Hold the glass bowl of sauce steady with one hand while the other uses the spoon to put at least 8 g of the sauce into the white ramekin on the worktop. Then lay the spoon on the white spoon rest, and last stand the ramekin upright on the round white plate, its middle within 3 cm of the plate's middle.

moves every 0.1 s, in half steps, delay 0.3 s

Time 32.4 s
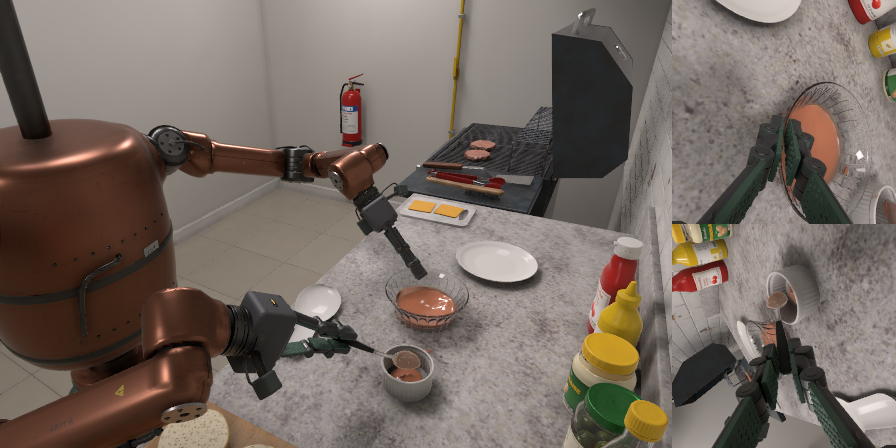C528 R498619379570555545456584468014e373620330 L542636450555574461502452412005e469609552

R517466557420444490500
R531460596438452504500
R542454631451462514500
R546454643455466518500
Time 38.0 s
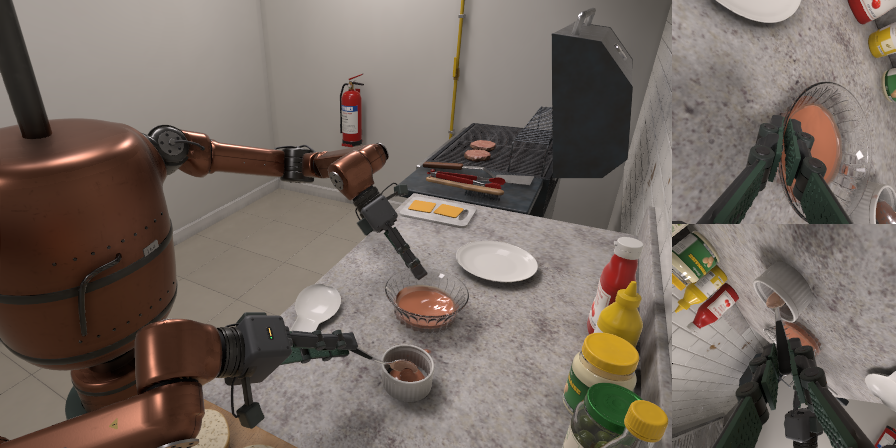C528 R498623378577542548443580521014e368626331 L542636450555574461502452412005e469609552

R491484505408450470500
R492482503394442464500
R492484499390440462500
R488486497395440460500
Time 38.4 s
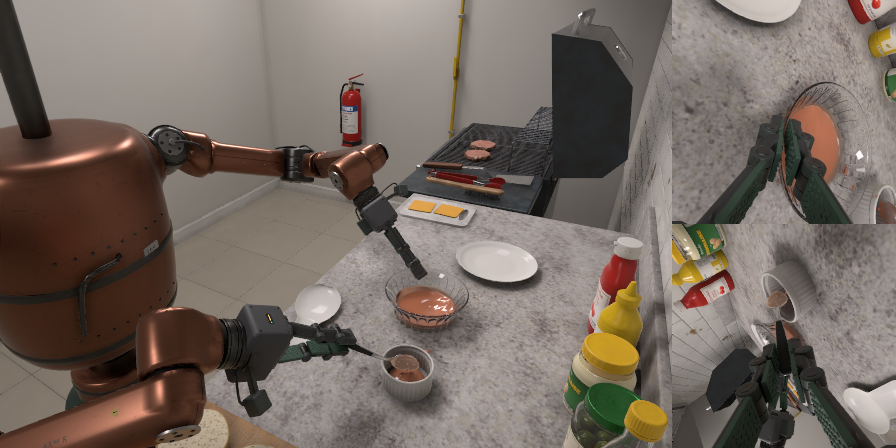C528 R498621379574547548451587490014e369622329 L542636450555574461502452412005e469609552

R483490499404440459500
R467498510423440456500
R454508522441436454500
R445514533456430451500
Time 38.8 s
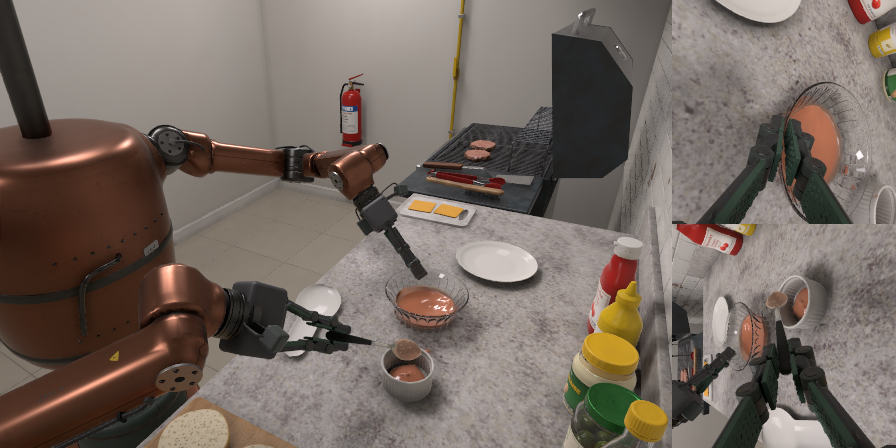C528 R496618379571559538487565425014e372610325 L542636450555574461502452412005e469609552

R444516539464424452500
R449516548469420454500
R456518553475418461500
R465522563482418471500
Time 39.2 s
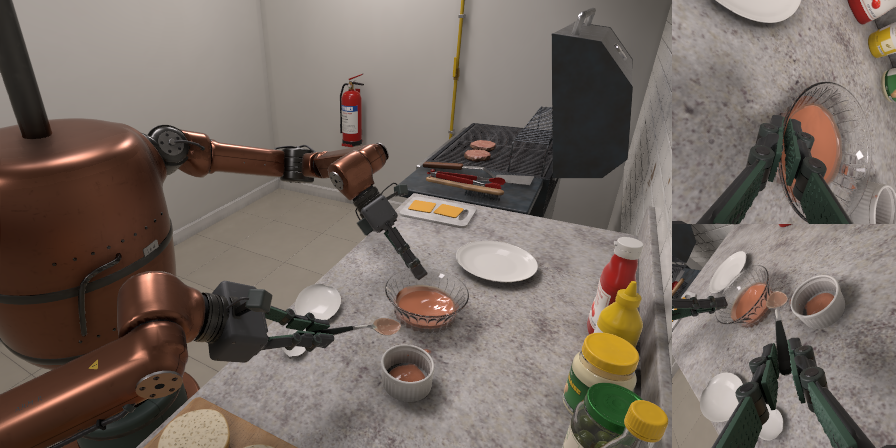C528 R488620383571553546534531411014e366611322 L542636450555574461502452412005e469609552

R471524568485422479500
R478534573488428486500
R484544569491436490500
R489562552495454496500
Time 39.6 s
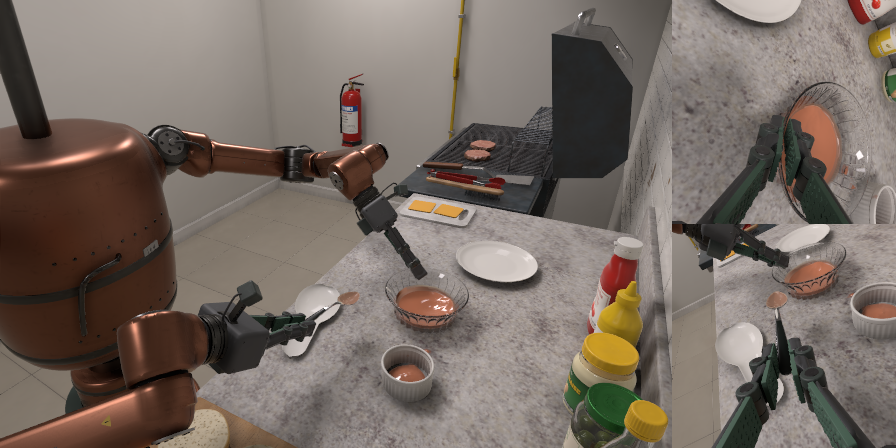C528 R481623392553547570577508437014e365621327 L542636450555574461502452412005e469609552

R496574531496474498500
R497570512498492499500
R499552502
R498526499
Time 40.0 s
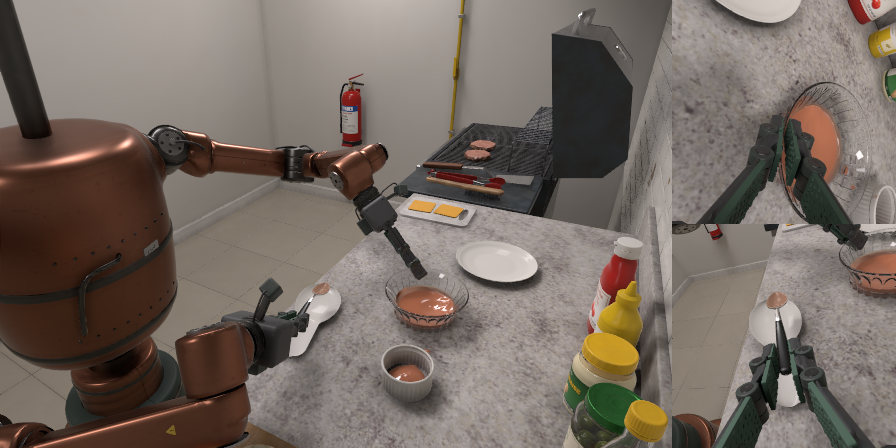C528 R478632404527549583595501469014e377623335 L542636450555574461502452412005e469609552

hold
hold
hold
hold
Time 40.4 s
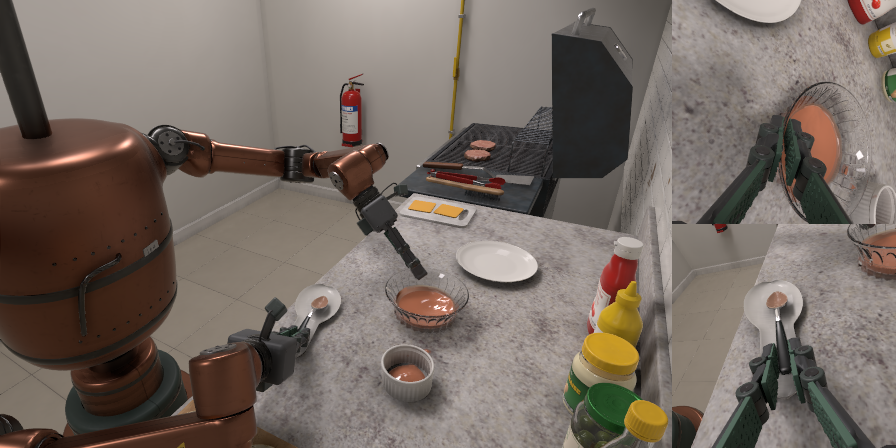C528 R478640404526549583595500470014e377627338 L542636450555574461502452412005e469609552

R500500500
hold
hold
hold
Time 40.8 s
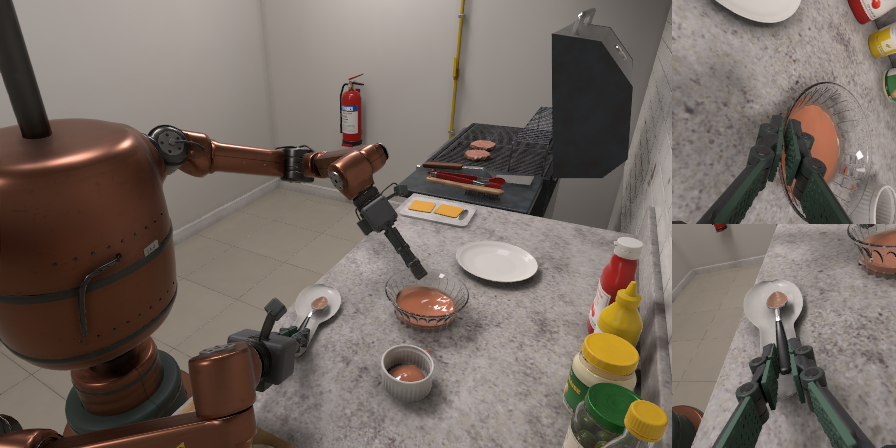C528 R478640404526549583595500470014e376627337 L542636450555574461502452412005e469609552

R500502500503500499500
R500506500503500499518 L500500500498500499526
hold
R498504499503500499500
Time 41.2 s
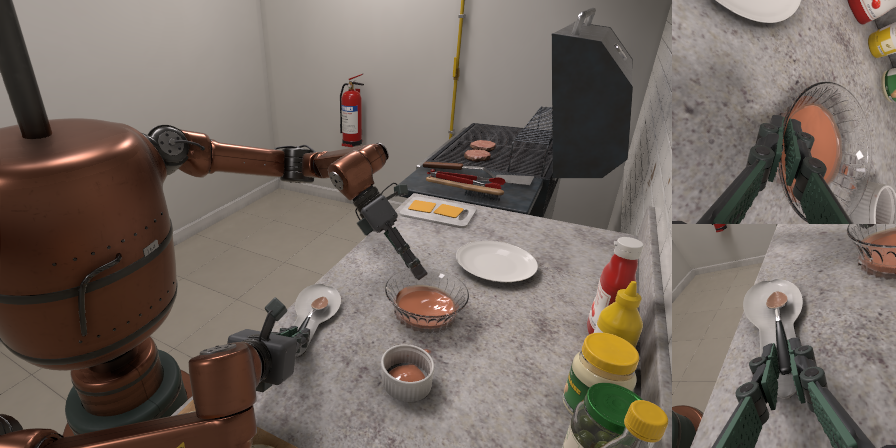C528 R478640404526549583595500470014e376627337 L542636450555574461502452412005e469609552

hold
hold
hold
R498496499 L497496501
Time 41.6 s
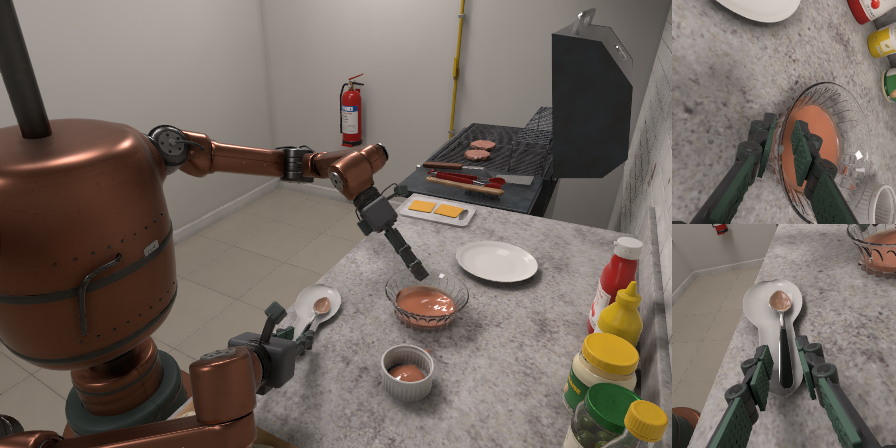C528 R478641404526548584595500470032e376628338 L542636450555573460502451413025e469609552

R497488488 L491486505
R490474472 L483468510
R479452441500504500500 L465438516503500499500
R470432418499510502500e461474458 L451416512506504496540
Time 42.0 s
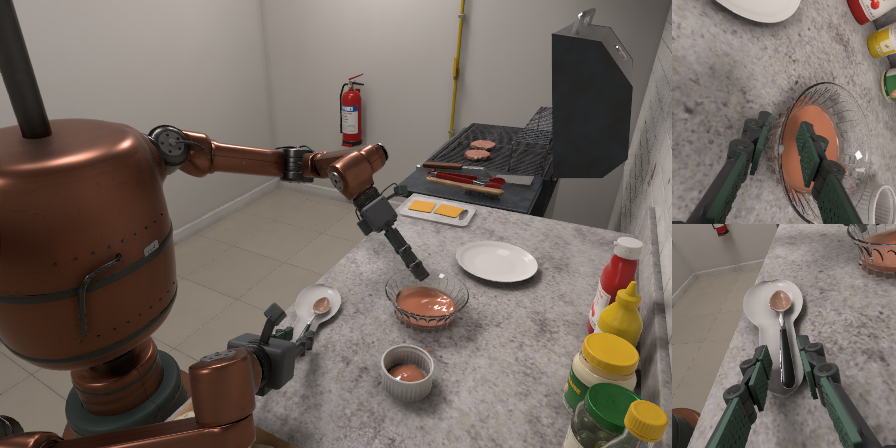C528 R478641404526547584595500470032e376629338 L542636450555573460502451413032e469609553

R460424405498528504500 L446418468513512490540
R455428407497548507500 L449438415519518486540
R452438412494564508500 L456464373525524482540
R453444417496572509500 L460474359527526481540
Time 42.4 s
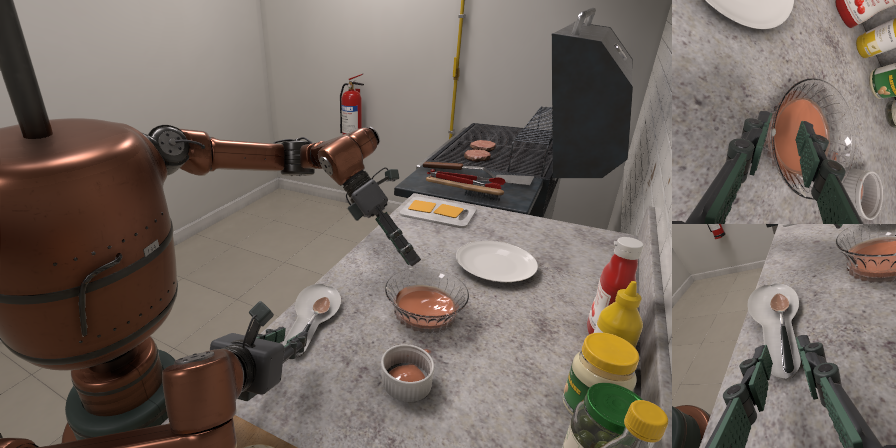C528 R474633394529548583594500466032e372625333 L536625452556573461500453412032e469604555

R452444423496574509500 L462486360528526479540
R452444428496574509500 L462496360526526479540
R454442424495574511500 L462512360526526479540
R454446424495572511500e421398460 L463522361526528480540
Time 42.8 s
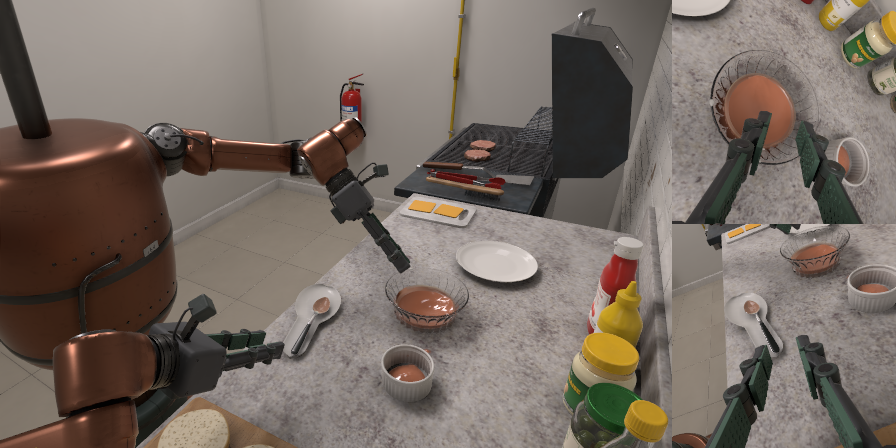C528 R466622378556552564574503433032e353620321 L528618431558573464483467407034e478600540

R452444423495574511500e439400470 L463530367526526480540
R451446425495574511500 L466532379523524482540
R452444423495574511500 L473526406517518485540
R454448424495572511500 L482518434511514489536
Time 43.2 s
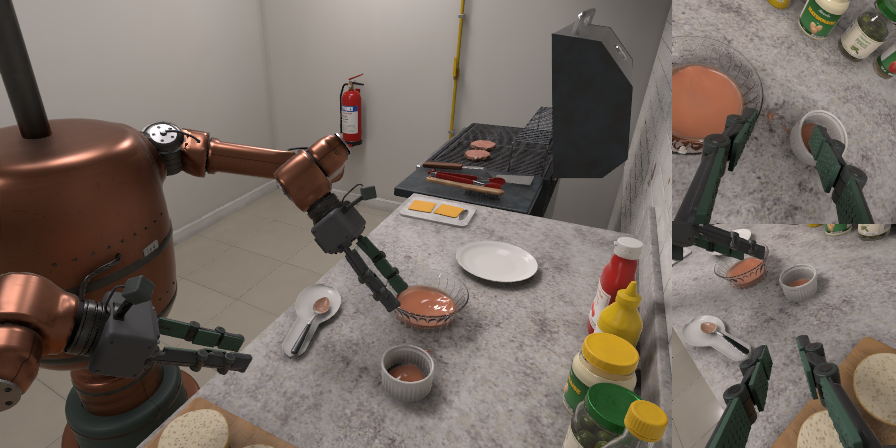C528 R458612365575558532537503407032e334604312 L522620406561571466465486407067e484599515

R462454436497560507500 L492510468
R471466455498546506500
R485482474498528504500
R492492488 L500500500
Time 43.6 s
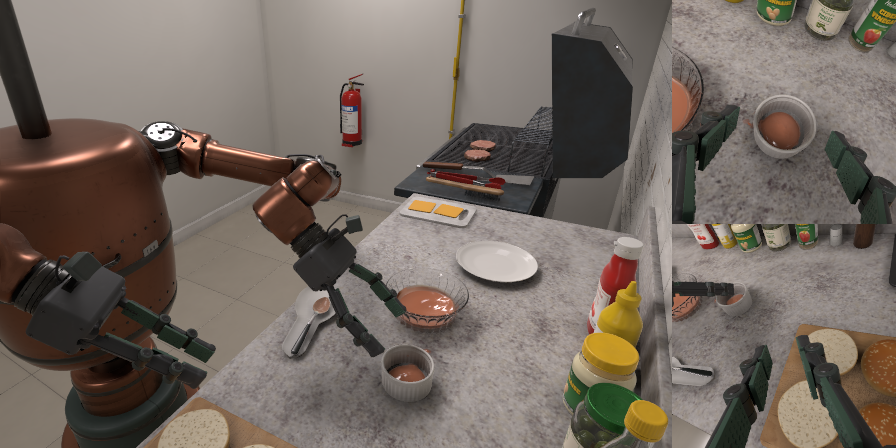C528 R450602351578563496493501400032e329588309 L517625390564569467455500411102e484598497

hold
hold
hold
hold
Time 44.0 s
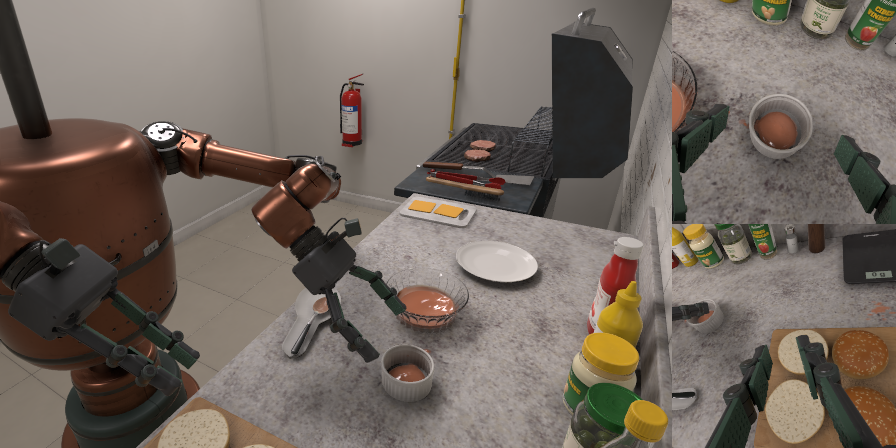C528 R447599346575564482477500403032e331583308 L517625389564569467454500411116e484599496

hold
R501500503
R500500504
hold
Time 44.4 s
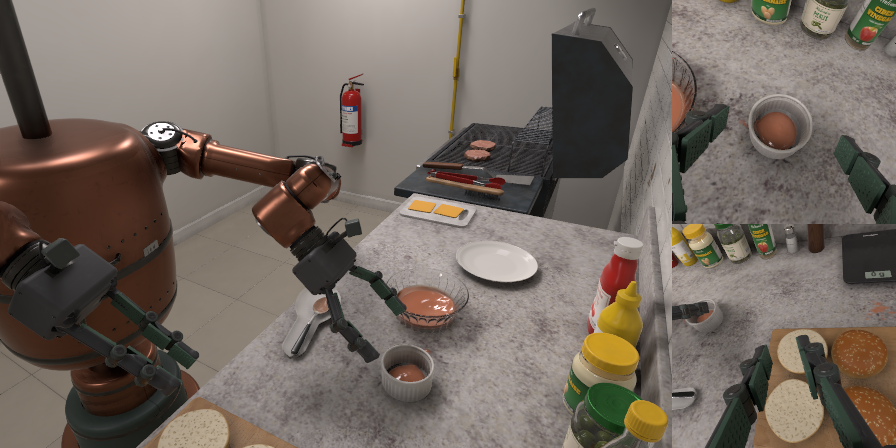C528 R447599346575564482477500403032e331583308 L517625389564569466454500411116e484599496

R501500503
hold
hold
hold
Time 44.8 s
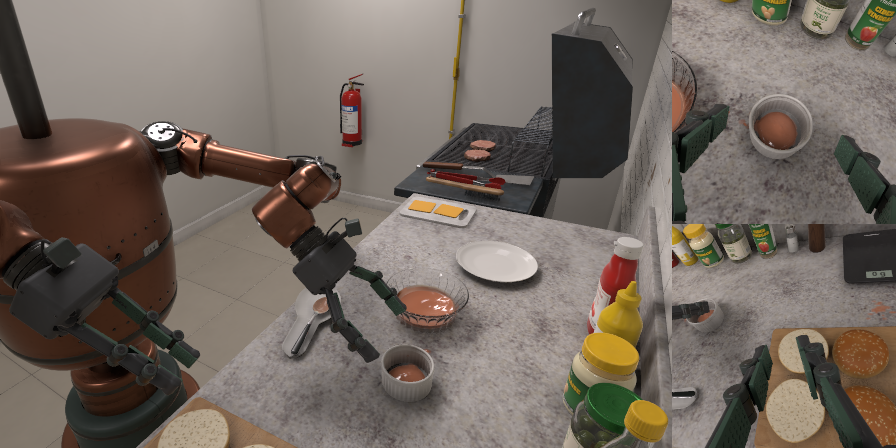C528 R447599347575564482477500403032e331583308 L517625389564569466454500411116e484599496

L506512496500500500490
L517528492
L531554483
L542570479
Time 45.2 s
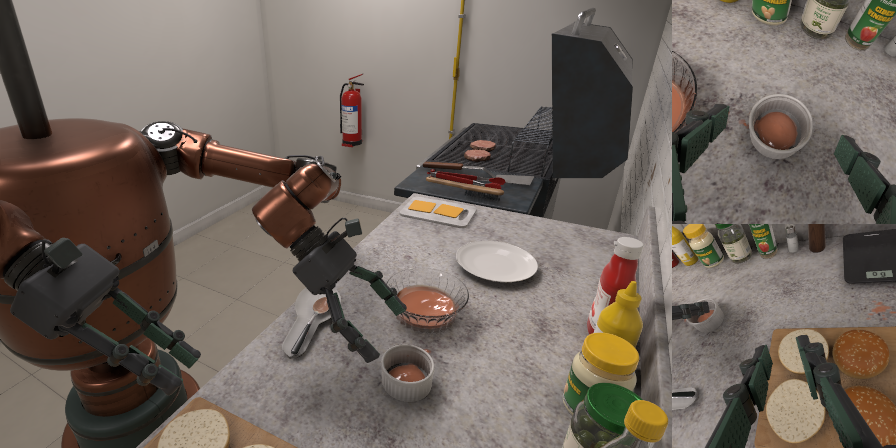C528 R447599347575564482477500403032e331583308 L517625389564569466454500411116e484599496

L544572477500500500500
L541562480
L534544482
L527534488500500500469
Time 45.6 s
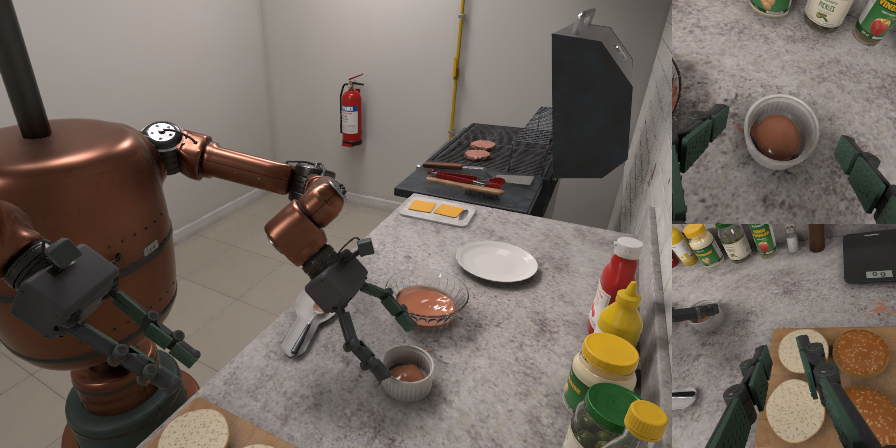C528 R447599347575564482477500403032e331583308 L523635386564570467454500411116e483602495

L515520491
L508510497
hold
hold
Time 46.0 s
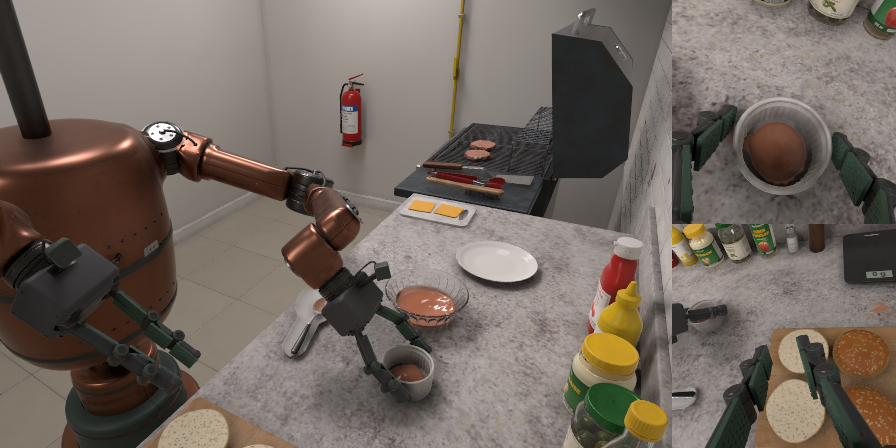C528 R447599347575564482477500403032e331583308 L529643383564570467454500411099e481606492

hold
hold
L499500502500500500490
hold
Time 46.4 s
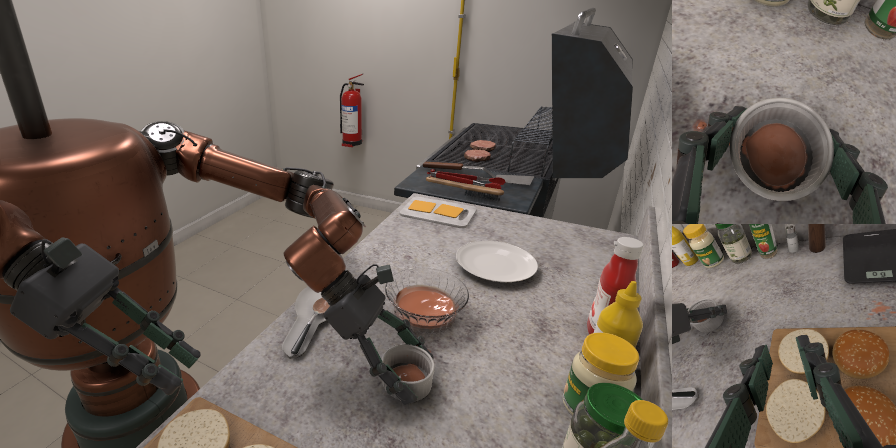C528 R447599347575564482477500403032e331583308 L529644383564570467454500411086e481606492

hold
hold
hold
L499484502
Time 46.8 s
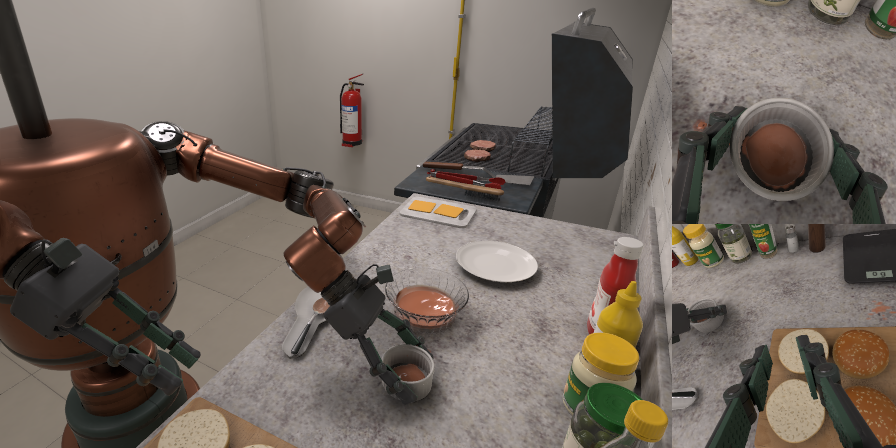C528 R447599347575564482477500403032e331583308 L529644383564570467454500411086e481606492

L500464500
L502428501
L503400503
L516388524500498500500
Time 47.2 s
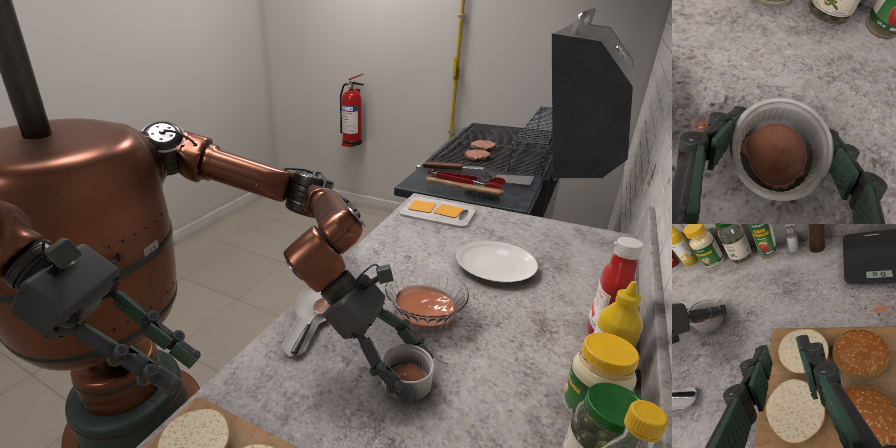C528 R447599347575564482477500403032e331583308 L529643383564570467454500411086e481606492

L535398550500496500500
L564432584500492500500
L581466606498490499500
L592492621500488500500
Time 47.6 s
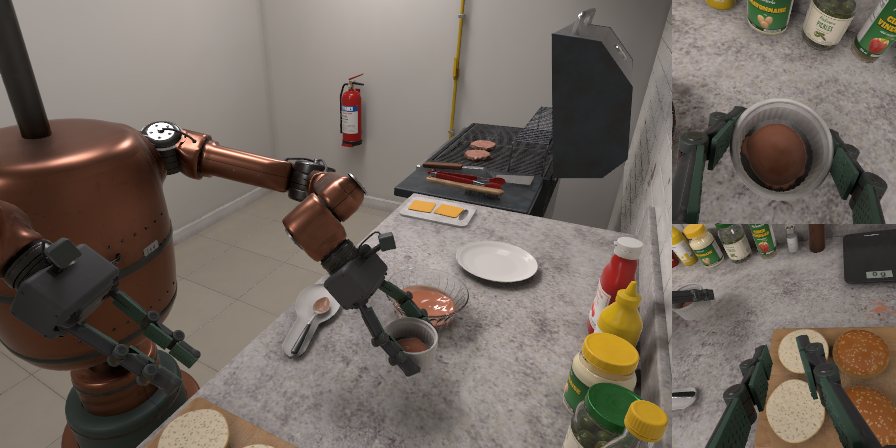C528 R447599347575564482477500403032e331583308 L531627385564570467455500411086e483599492

L593500624501488498500
L592500626501486498500
L593500624500486500500
L593500624500486500500
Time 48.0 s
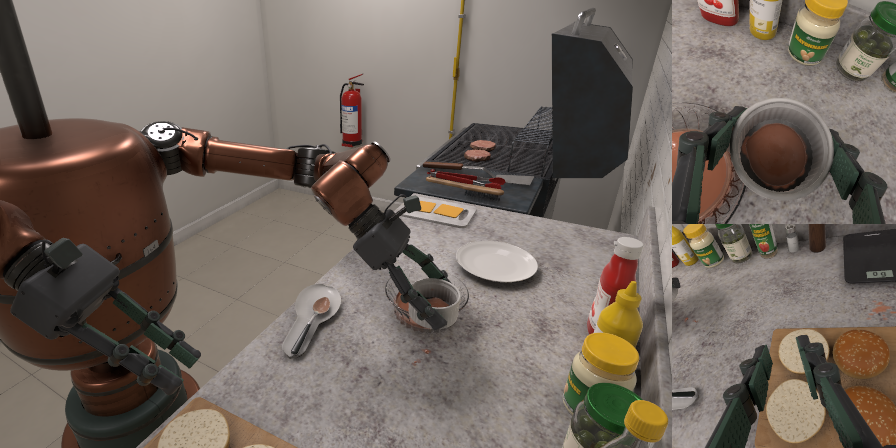C528 R447599347575564483477500403032e331583308 L545621404566570471460500408086e485594504

L595500625500488500500
L593500624501488498500
L593500624501486498500
L591500623500486500500
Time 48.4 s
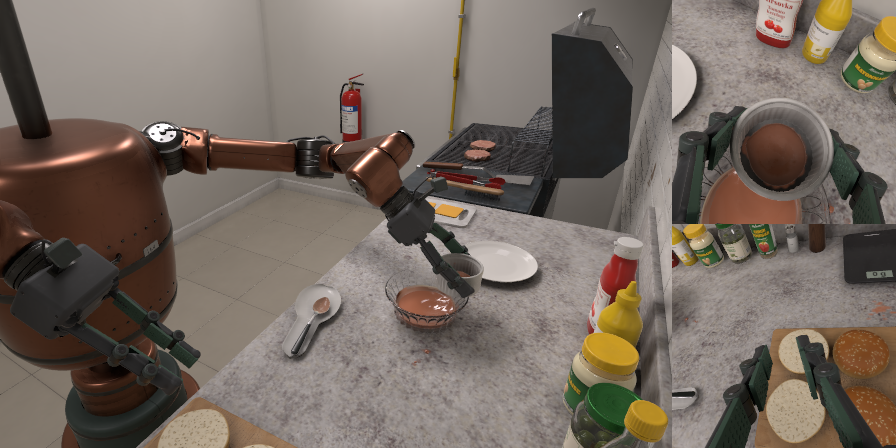C528 R447599347575564483477500403032e331583308 L562621425568570476467500405086e485593519

L593500624500486500500
L593502624500488500500
L590504621501488498500
L577518606501490498500
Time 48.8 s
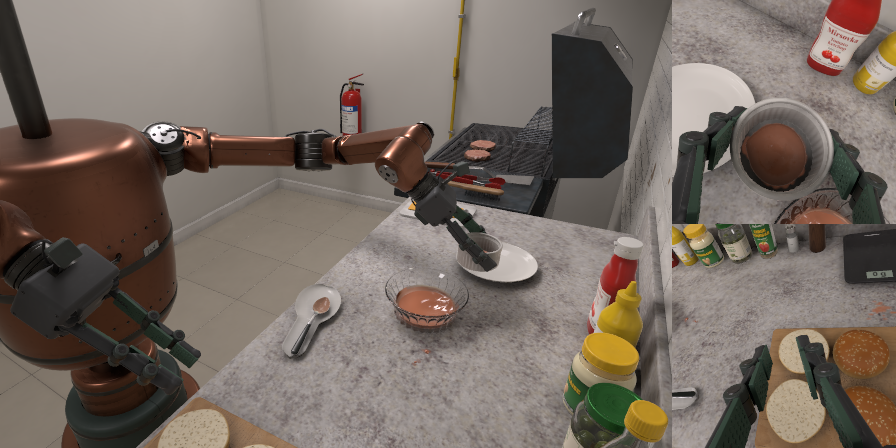C528 R447599347575564482477500403032e331583308 L576621445569570481474500403086e483591529

L562534585501492498500
L536560552501494498500
L520574526
L504572506
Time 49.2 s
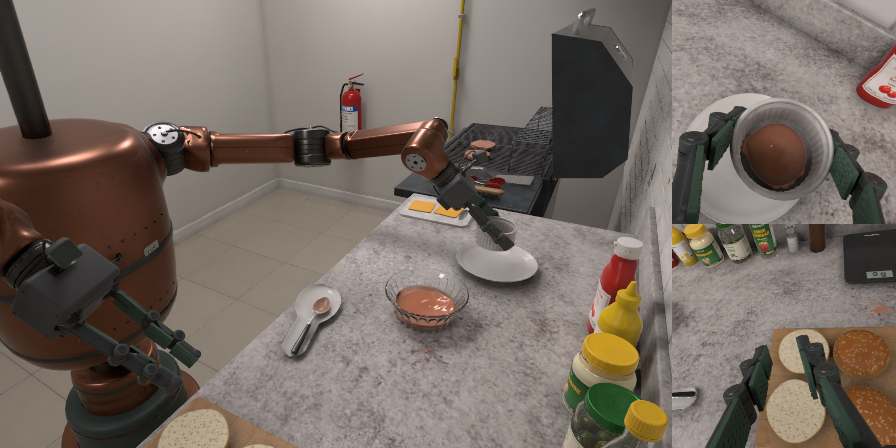C528 R447599347575564482477500403032e331583308 L594623468570570486481500402086e482590533

L500556500
L498528499
L497512501
hold
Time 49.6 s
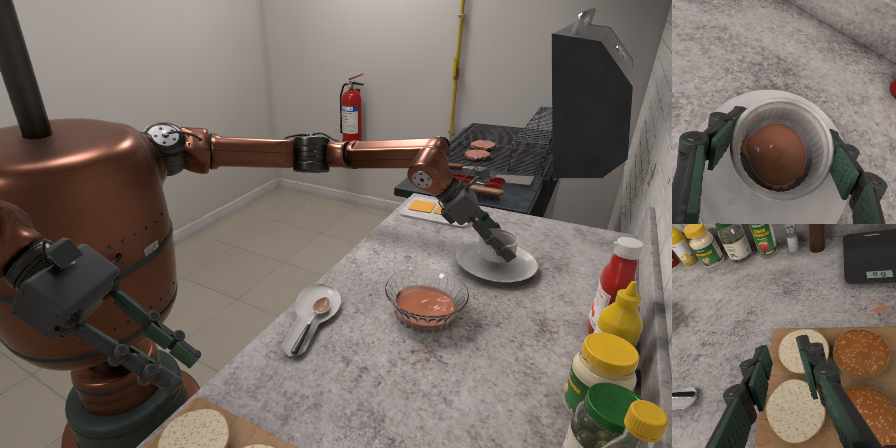C528 R447599347575564482477500403032e331583308 L597636473571569488483500401086e481595534

L498498499
hold
hold
hold
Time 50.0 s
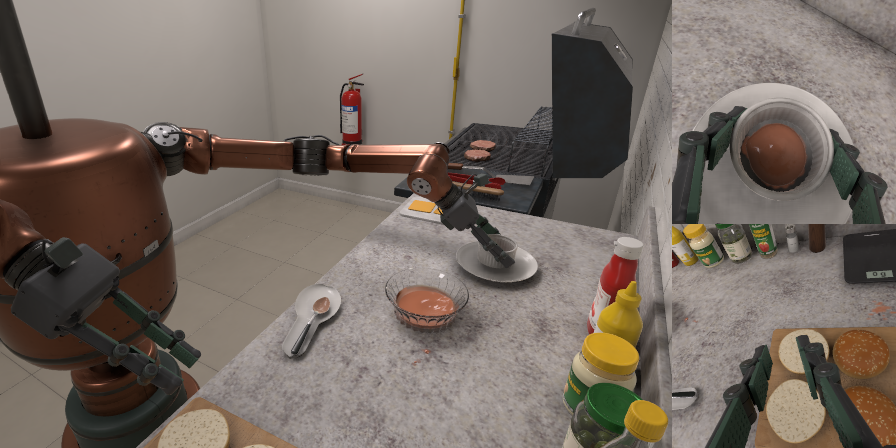C528 R447599347575564482477500403032e331583308 L597639473571569488483500401086e481596534

hold
L498496499
hold
hold
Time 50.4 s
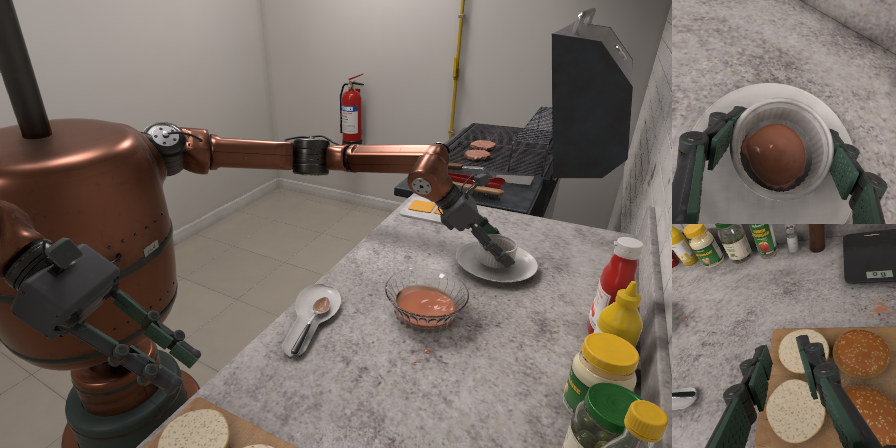C528 R447599347575564482477500403032e331583308 L597639473571569488483500401086e481596534

L500506500
L500516500
L500522500
L498518499
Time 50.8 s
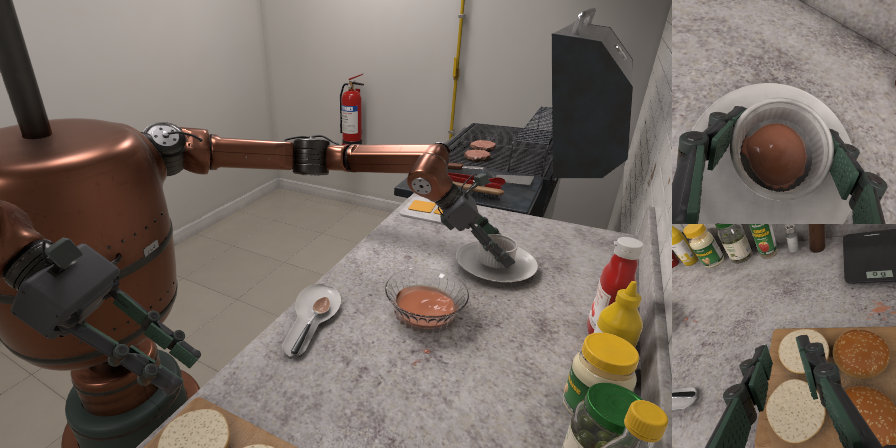C528 R447599347575564482477500403032e331583308 L597638473571569488483500401086e481596534

hold
L497502501
hold
hold
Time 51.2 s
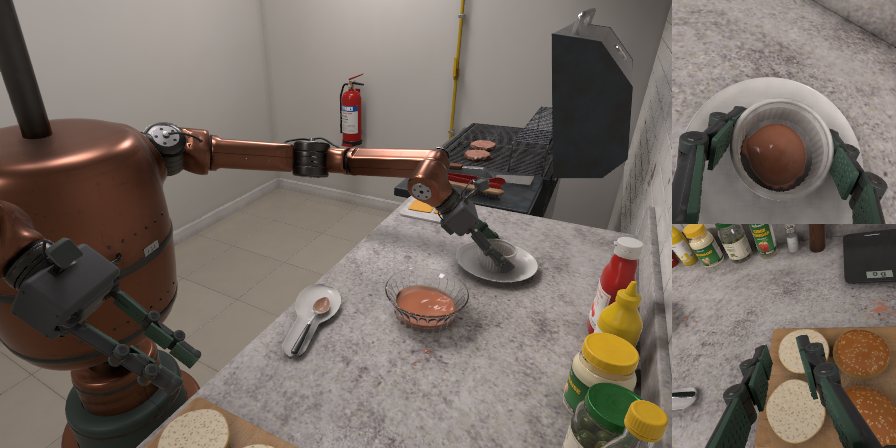C528 R447599347575564482477500403032e331583308 L598642473571569488483500401086e481598533

hold
L500500500500500500527
hold
hold
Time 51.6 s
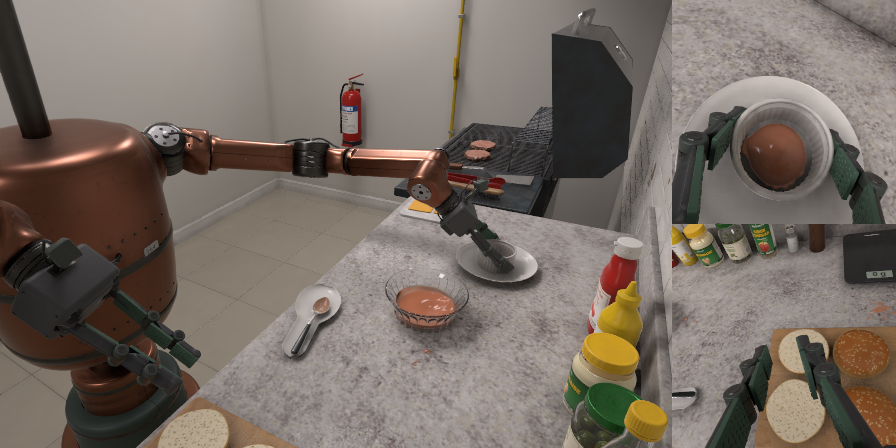C528 R447599347575564482477500403032e331583308 L597642473571569488483500401086e480598533

hold
hold
hold
L497496501
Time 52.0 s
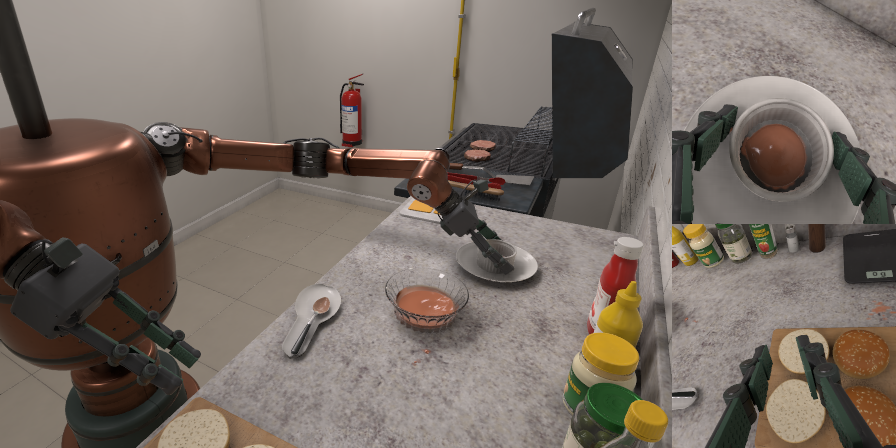C528 R447599347575564482477500403032e331583308 L597642473571569488483500401106e480598533

L490486502
L479468504
L460438507e489482541
L441412510
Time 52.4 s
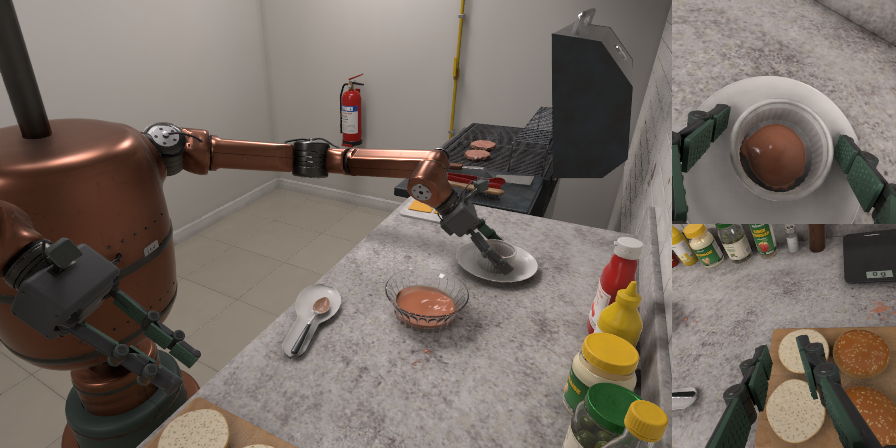C528 R447599347575564482477500403032e331583308 L597642473571569488483500401114e480598533

L427390515
L420382514499500497500
L420382514
L425390512499500497500
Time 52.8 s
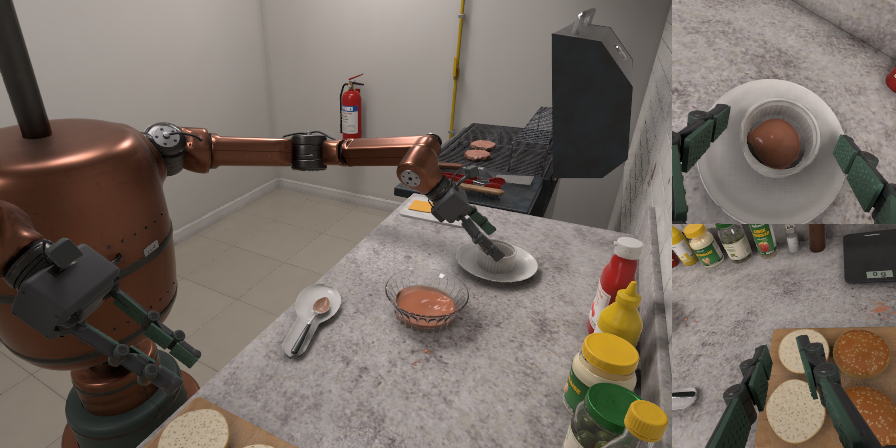C528 R447599347575564482477500403032e331583308 L590631474571569488483500401114e479595539

L443412511499500497500
L460440507
L479470504
hold
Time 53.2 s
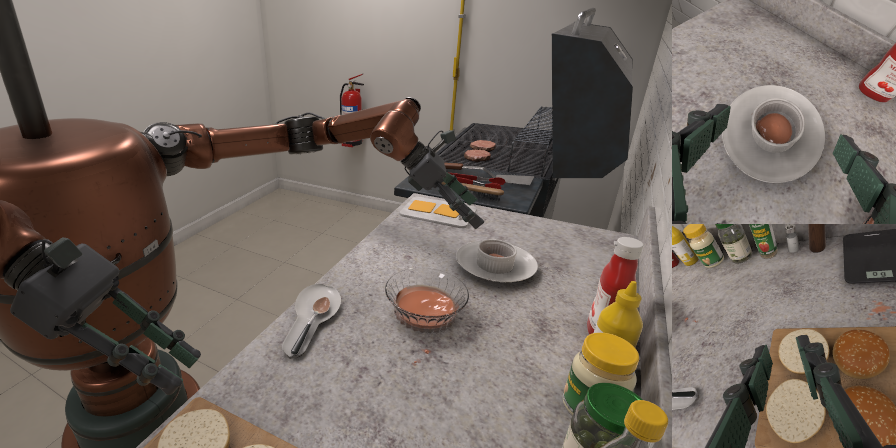C528 R447599347575564482477500403032e331583308 L576611477573567488483500401114e475586550

hold
hold
L499498502
hold
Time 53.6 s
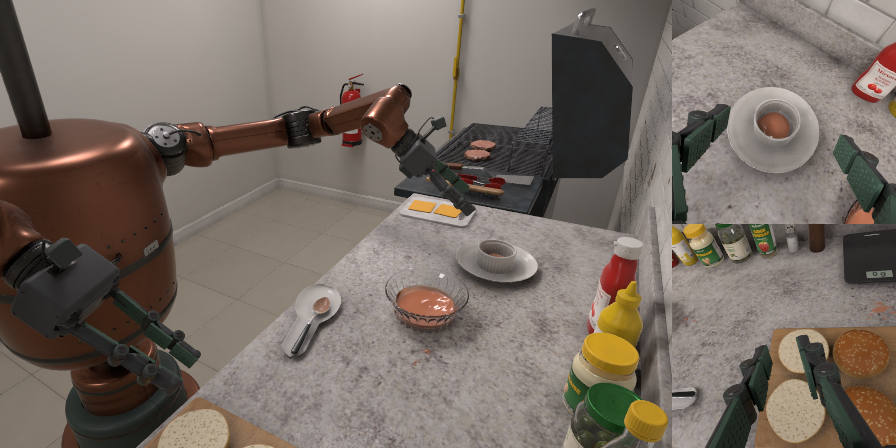C528 R447599347575564482477500403032e331583308 L573605477573567487483500401114e474582553

hold
L501500503
hold
hold
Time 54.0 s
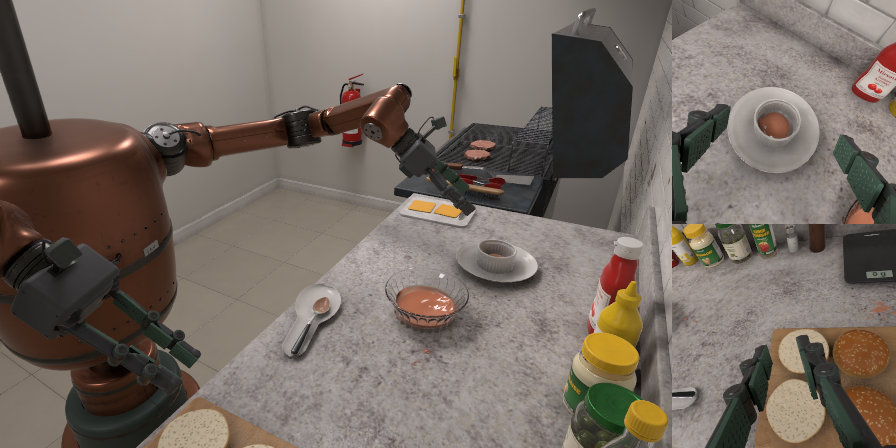C528 R447599347575564482477500403032e331583308 L573605477573567487483500401114e474582554

hold
hold
hold
hold
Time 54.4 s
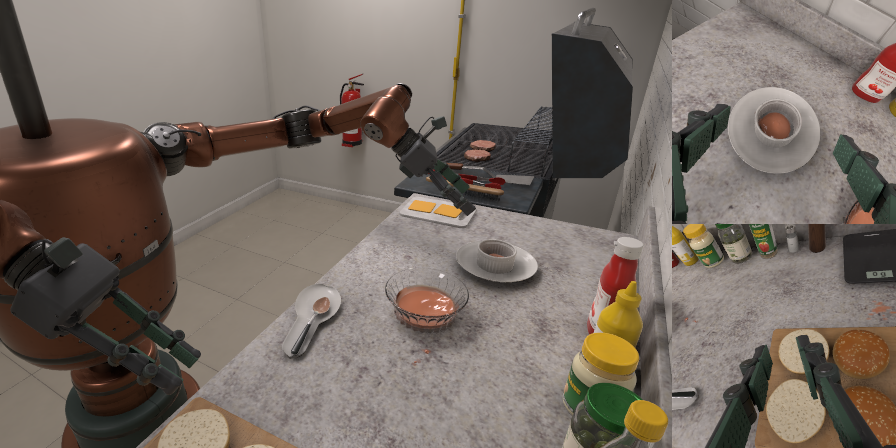C528 R447599347575564482477500403032e331583308 L573605478573567487483500401114e474582554

hold
hold
hold
hold
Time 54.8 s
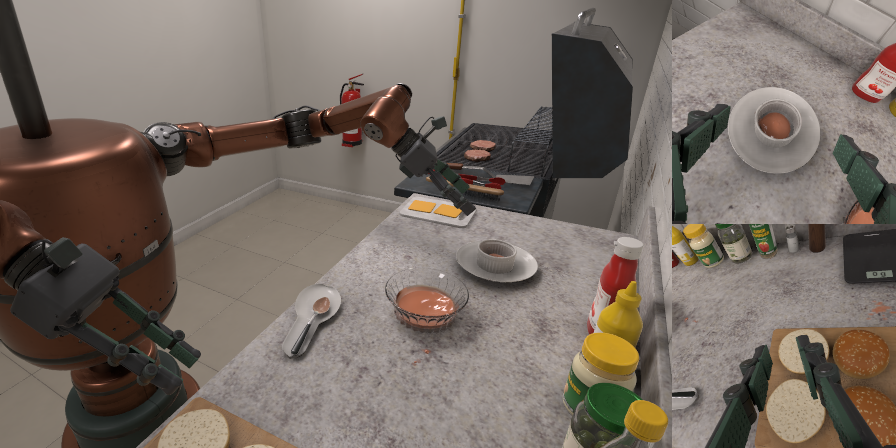C528 R447599347575564482477500403032e331583308 L573605478573567487483500401114e474582554

hold
hold
hold
hold
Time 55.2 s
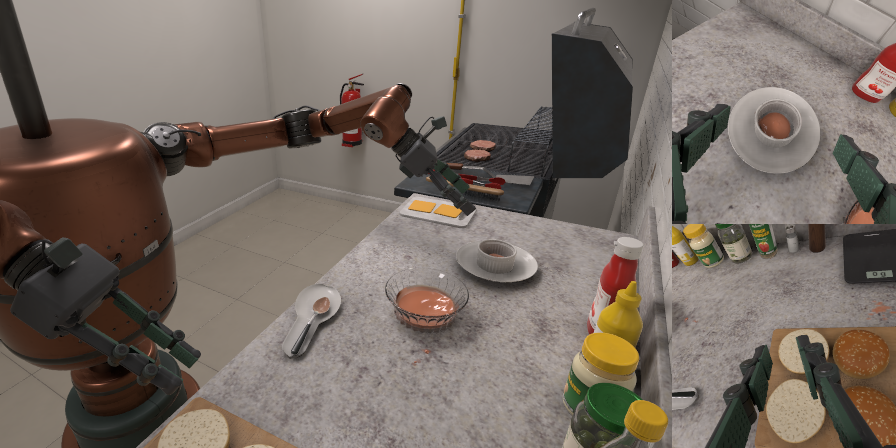C528 R447599347575564482477500403032e331583308 L573605478573567487483500401114e474582554

hold
hold
hold
hold
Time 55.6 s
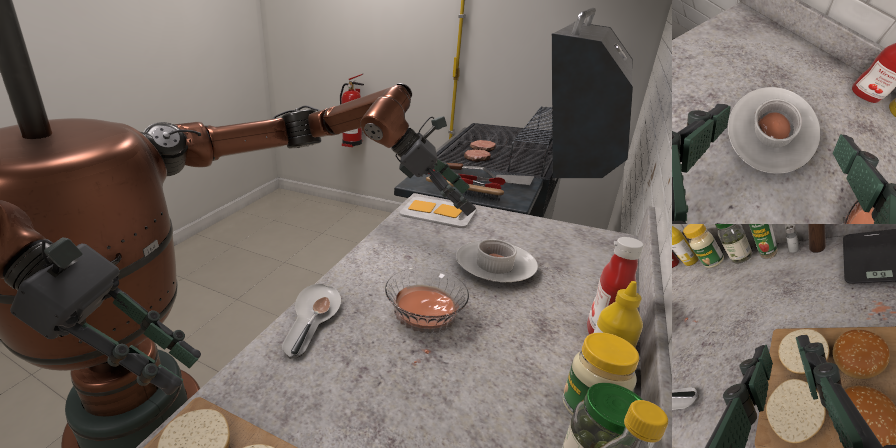C528 R447599347575564482477500403032e331583308 L573605478573567487483500401114e474582554

done
